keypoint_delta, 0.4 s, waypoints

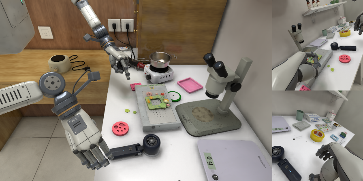R -85 438 273, 28 96 7, 51 -8 -85, 55, tips 15 11 124, 21 81 125, 4 82 125, -12 82 122, -28 84 109. L -70 437 637, 5 90 -42, -83 28 48, 0, tips 33 -78 94, 29 -110 122, 5 -40 64, -10 -38 59, -22 -38 54. Camera 1310, 1 63 78, 100 -2 0

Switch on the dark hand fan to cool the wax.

done
